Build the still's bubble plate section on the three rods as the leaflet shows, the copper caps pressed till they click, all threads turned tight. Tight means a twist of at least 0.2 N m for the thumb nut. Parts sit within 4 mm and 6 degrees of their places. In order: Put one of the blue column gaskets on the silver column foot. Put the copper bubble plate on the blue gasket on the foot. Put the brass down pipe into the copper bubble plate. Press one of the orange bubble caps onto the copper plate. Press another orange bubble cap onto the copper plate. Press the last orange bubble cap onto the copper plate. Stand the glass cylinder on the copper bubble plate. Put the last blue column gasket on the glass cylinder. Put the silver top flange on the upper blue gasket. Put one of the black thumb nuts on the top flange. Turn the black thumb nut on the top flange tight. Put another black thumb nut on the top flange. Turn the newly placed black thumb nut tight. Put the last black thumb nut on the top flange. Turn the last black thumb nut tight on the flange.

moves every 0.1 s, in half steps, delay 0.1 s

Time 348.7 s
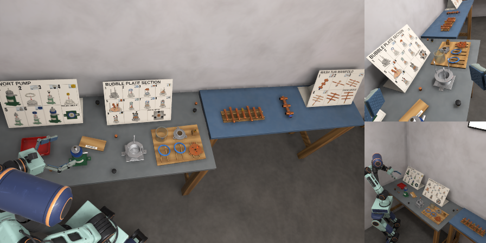C560 R417795365568542561568498426138e421742256

hold
B501499502
B502496508
B504491517
B506486525
B508482533
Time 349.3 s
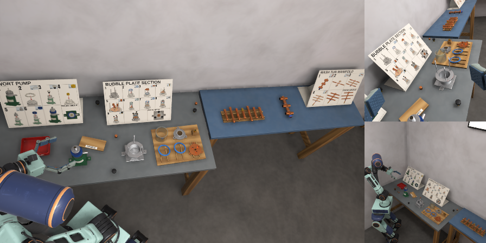C560 R416795363566542563570498429138e423742255

B510478540
B512475546
B513472552
B514470557
B516467561
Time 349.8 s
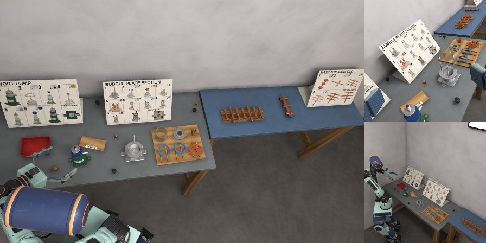C560 R417795352554542573581498442138e441742247

B517465565
B518465566
B518465567
B518464568
B517464567
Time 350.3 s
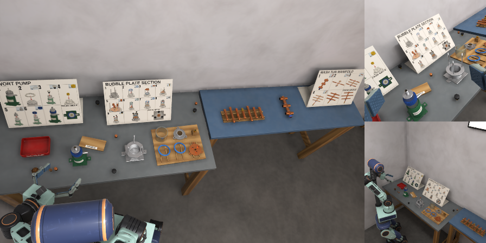C560 R421795337534541585593498464138e470742241

B517466565
B516467562
B515469558
B513472553
B512475547
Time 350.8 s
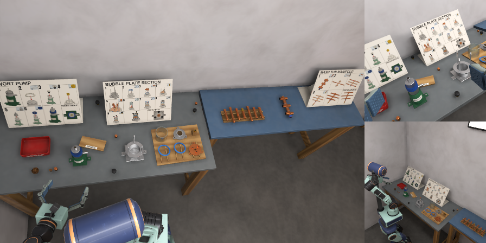C560 R429795323513541590599498487138e500742242

B511478541
B509482534
B506486526
B504490518
B502494510
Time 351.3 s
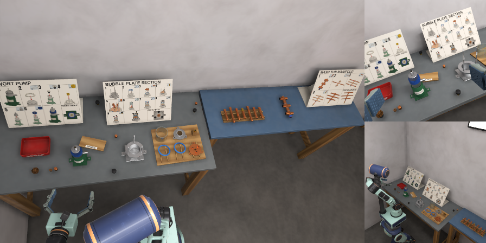C560 R434795317501542591600498500138e517742247

hold
hold
hold
hold
hold
R497496500
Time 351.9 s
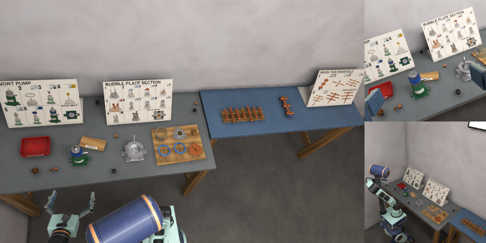C560 R435795317500542591600498501138e519742247

R489476500504498504500
R470438498514496512500
R453390494523494519500e499506490
R444342487532492528500e499506493
R447300479540492537500e500510489
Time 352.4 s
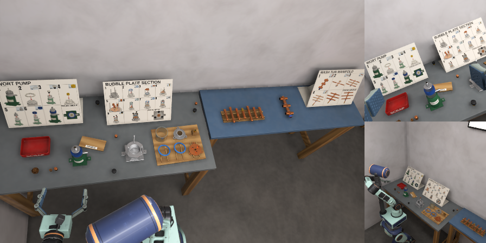C560 R427778316493530595600508505138e519743246

R463264461548494545500e499514482
R486246442552494550500e501516477
R513246427554496548500e501516477
R542264416551500548500e502516479
R558298413547500547500e501516480
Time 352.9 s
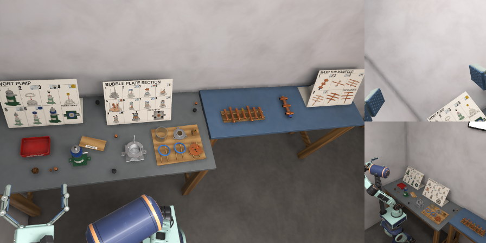C560 R424713301486484598588544520138e519745243

R562342420540502539500e503516483
R554390438532502528500e502512484
R534436463521502516500e503506492
R513474485e502504496
hold
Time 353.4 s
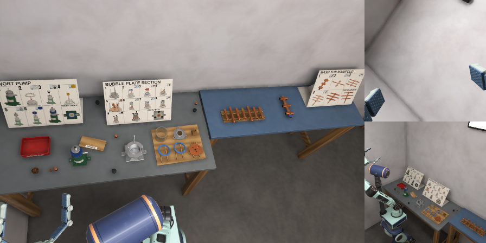C560 R438682285494457590574559532138e519748240

hold
R500500500501500501500
R504498499500500500460
R528486495500502497460
R561468492502506496460
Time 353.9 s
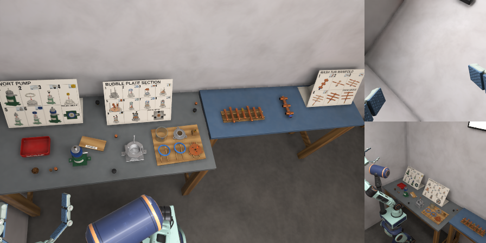C560 R438681285495456590574559533132e519748239

R588456488500508494468
R598450487502510493500
R608446489500510492500
R616444489500512492500
R620446494502514490500
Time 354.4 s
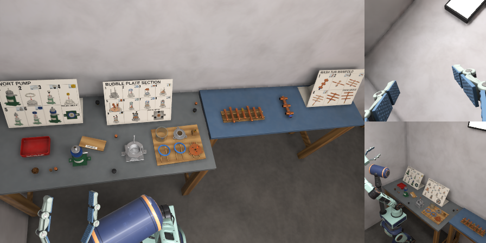C560 R464668282499456590580553527095e534745243

R622448495500516489500
R622450501498516489500
R620454505498516489500
R623460514499518487500
R625464519498520486500
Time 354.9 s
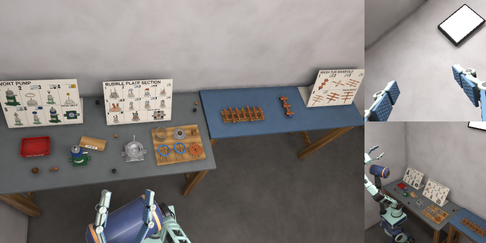C560 R498655283505457590589543515095e549745247

R624468526495520486500
R623474535495520486500
R622480542493522484500
R623486549492524483500
R619492556491524481500
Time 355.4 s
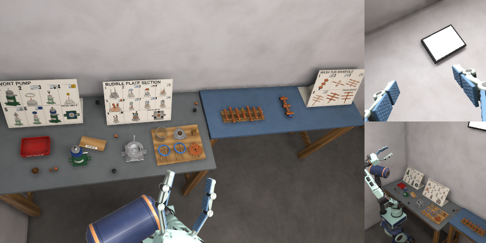C560 R532647293516460590596529496095e563747253

R618498562488522481500
R617504571486522483500
R615510581484524483500
R608516594482524484500
R595524603479520487500
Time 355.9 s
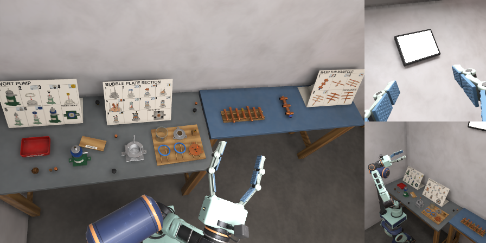C560 R564648314528468590596509473095e576751260

R576534615478516491500
R554542625476514495500
R530550631476510498500
R506556629477506502500
R488564627477502508500
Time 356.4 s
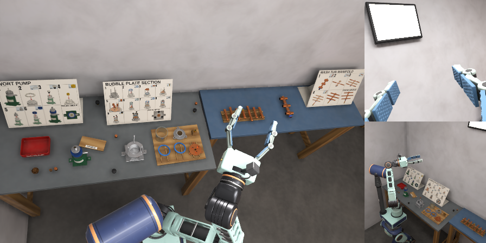C560 R579661350539488591592495460095e582751271

R472570625477500511500e494480544
R460576620478500512500e493480545
R453582616480498514500
R447586607480498514500
R446590600481498515500
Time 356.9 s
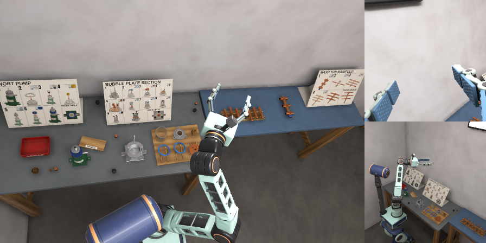C560 R570679380539508592592497461095e581746280

R443596595481496515500
R445604588480496514500e493488539
R450612581481496512500e497492538
R454618574481496512500e498496530
R458626564480496511500e501498524
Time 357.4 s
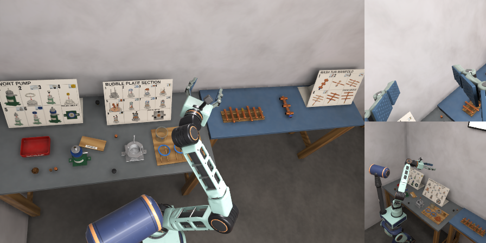C560 R556708405535528589593500464095e578742290

R464630556481496509500e505500523
R470636550483496508500e508504520
R476638542481496507500e508506517
R479640533481496507500e508506517
R482642528484496507500e509506516
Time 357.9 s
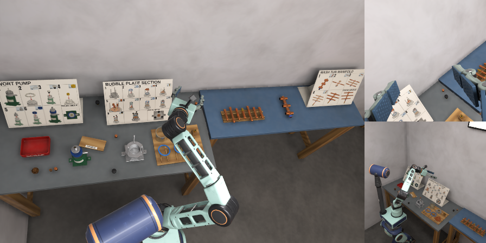C560 R547744419530545584594500466095e578742296

R485644522484496507500e509506516
R488646519484498507500e507506519
R490648512486498505500e505504520
R490646507486496505500e504502521
R491644503487498507500e501500524
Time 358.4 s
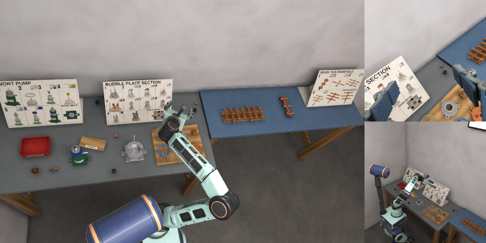C560 R544784425527557578595500468095e580743301

R490644498487498507500e496500531
R489644494487498507500e496502537
R490644490488500508500e497504547
R490646487490502510500e501510557
R489644483490502510500e511524570
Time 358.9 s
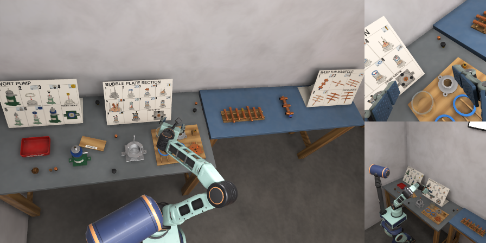C560 R541824424522567571595502468095e578743311

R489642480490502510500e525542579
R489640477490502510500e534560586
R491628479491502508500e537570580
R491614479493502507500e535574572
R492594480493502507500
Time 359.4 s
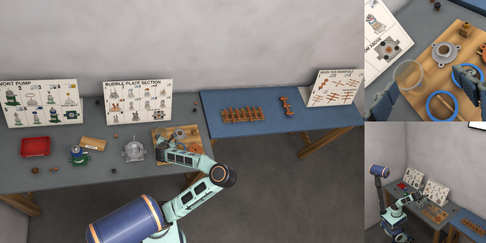C560 R538865418518574565594507466095e587761336

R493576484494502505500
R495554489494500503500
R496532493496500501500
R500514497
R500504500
